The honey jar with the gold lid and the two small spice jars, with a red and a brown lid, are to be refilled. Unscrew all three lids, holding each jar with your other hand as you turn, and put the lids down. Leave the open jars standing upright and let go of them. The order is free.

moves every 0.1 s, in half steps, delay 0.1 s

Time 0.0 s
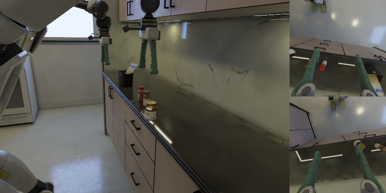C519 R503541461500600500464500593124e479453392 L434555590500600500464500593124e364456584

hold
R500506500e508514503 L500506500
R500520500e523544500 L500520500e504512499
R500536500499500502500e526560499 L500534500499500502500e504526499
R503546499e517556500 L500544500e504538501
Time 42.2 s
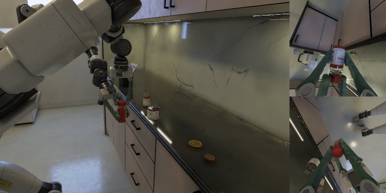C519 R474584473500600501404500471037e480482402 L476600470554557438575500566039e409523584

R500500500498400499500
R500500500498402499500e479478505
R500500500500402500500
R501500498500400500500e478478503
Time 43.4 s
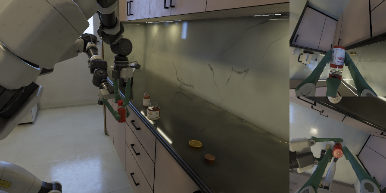C519 R474583473499600500583501445037e468470404 L477599470554557438575500566039e409523583

R500500500500406500500e499500502
R500500500501406498500e499500502
R500500500501406498500e500500500
R500500500500406500500e502502501
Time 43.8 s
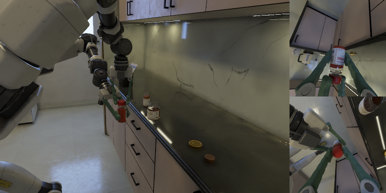C519 R474583473500600500597500523037e469470404 L477600470554557438575500566039e409523584

R500498500500404500500e500500500
R500500500500404500500e500500500
R500500500500406500500e500500500
R500498500500408500500e500500500
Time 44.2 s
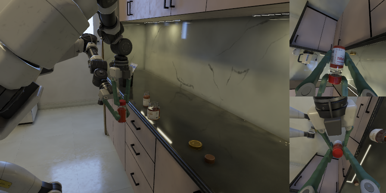C519 R474583473500600500564500577037e469470404 L476600470554557438575500566039e409523583

R500494500500408500500e501500496
R500488500500418500500e502500494
R500486500500440500500e502498494 L500500500500498500500
R500488500500464500500e501498496
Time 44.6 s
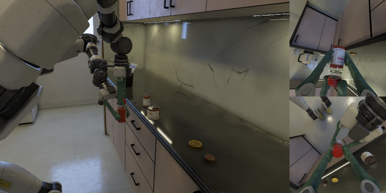C519 R474581473500600500505500600037e469470403 L477600470554557438575500566039e409523584

hold
hold
R500488500500500500500e501500496
R503478499e503498491 L499498502
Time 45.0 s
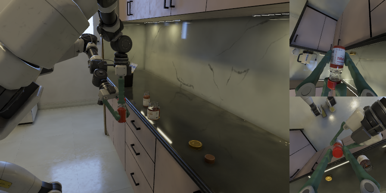C519 R474580473500600500495500600037e469470403 L477600470554557439575500566039e409523583

R510476491e505498487 L498498506
R521478482500502500500e512502479 L494500517
R547484463500510500500e535518459 L488502540
R572494445500518500500e558536444 L484502564e432512542
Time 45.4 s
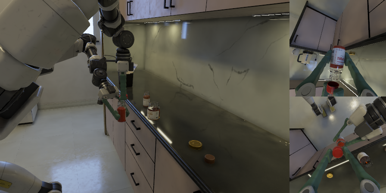C519 R478575470500600500496500600037e471470399 L476600473554557439575500566039e407523585

R590504430498524499500e565548436 L484504588
R597512424498530499500e550540437 L484506607
R597518424498532499500 L487504616
R594520425498532499500 L490504617500498500500
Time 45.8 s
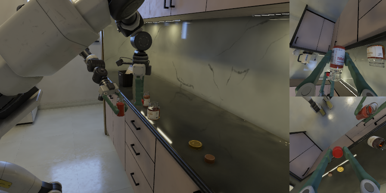C519 R498576454499600501517500599037e483478385 L472601494554557438575500566039e388525595

R596524426499530497500 L497506618
R598528426499530497500 L504506616
R598530426499530497500 L510506616
R598530426499530497500 L516508618e460510505
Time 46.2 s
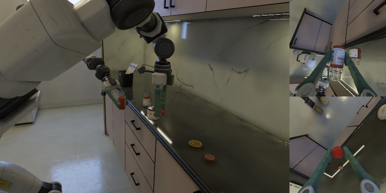C519 R519582437499600500539500592037e489484374 L472602520555557439574500567039e368526600

R597532428499530497500 L520508617500498500500
R597536430500530500500 L525508615500496500500
R597538430501532498500 L533508611
R594542431499532497500 L537510611
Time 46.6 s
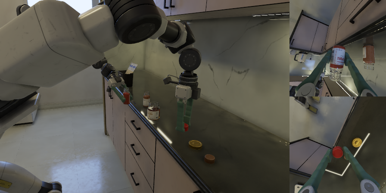C519 R541589421499600500560501580037e493492368 L477603547556557439574500568039e362528601

R593546433499532497500 L544512609502498501500
R590550436499534497500 L550512606
R584558443499530497500 L553514601
R574564452499522497500 L556518594500496500500
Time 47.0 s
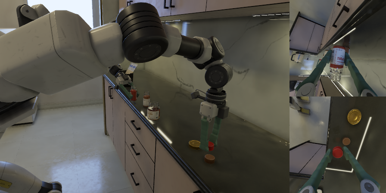C519 R561600406499600500578501562037e498503370 L487606571555557439574500568039e371528600

R557564465501512498500 L552520575
R537560479501506498500 L544522556
R519550490 L527520533
R508538496 L510516514
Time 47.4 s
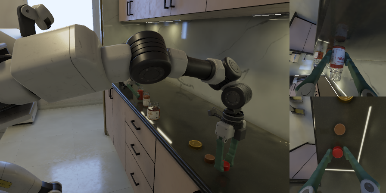C519 R572614398499600500583501555037e502517377 L497611586556557440573501568039e385533597

R502526501 L503510503
R500516500 L500506500
R500508500 L500504500
hold
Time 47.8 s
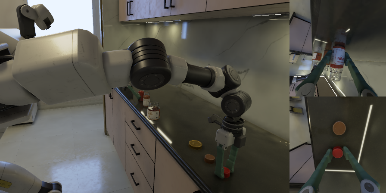C519 R573618398500600500583500555037e502521377 L498613587556557440573500569039e388535596

hold
R500504500500500500526 L500502500500500500540
L500502500500500500540
L500502500500500500540
L500502500500500500540
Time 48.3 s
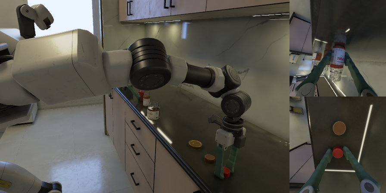C519 R572619398500600500583500555044e502522377 L498613587556557440573500569039e388535596

L502500501500500500540
R501502503
hold
hold
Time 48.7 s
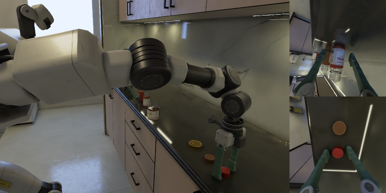C519 R573619398500600500583500555063e502521377 L498613587556557440573500569088e388535596

R501496503 L497496503
R501486503 L490490511
R498464499 L478478522
R497442497 L467460535
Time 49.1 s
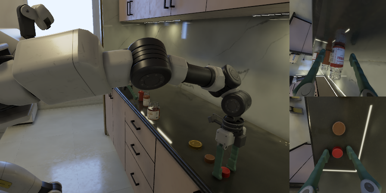C519 R573617398500600500583500555063e502521377 L497612588556557440572500569087e387535596

R494422494500500500524 L457440544500500500515
R489412490 L453424549
R488410485500500500540 L454418545500502500529
R486420485499500502540 L461420539
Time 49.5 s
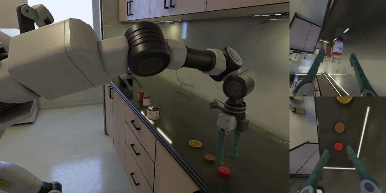C519 R571599396501600500583499555069e499507375 L487597598557557441572500569102e376525599

R488438487499500502540 L472436531499500502515
R492460493499500502535 L483460519
R498480495 L490480509
hold
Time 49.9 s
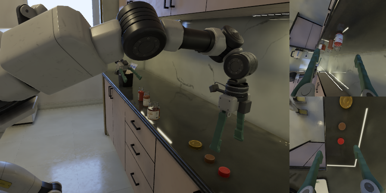C519 R569587394500600500583500555118e497501374 L481585604557557441572500569124e373520599

R500500500 L501500503
L500500500
hold
hold
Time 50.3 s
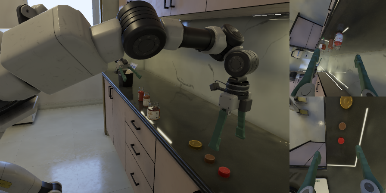C519 R569586394500600500583500555124e497501375 L481585605556557440572501569124e373520598

hold
hold
hold
hold
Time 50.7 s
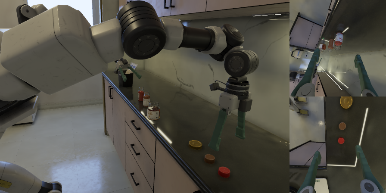C519 R569586394500600500583500555124e497501375 L481585604556557440572500569124e373519598

hold
hold
hold
hold
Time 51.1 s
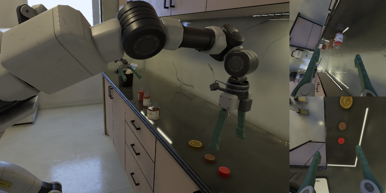C519 R569586394500600500583500555124e497501375 L481585604556557440572500569124e373519598

done
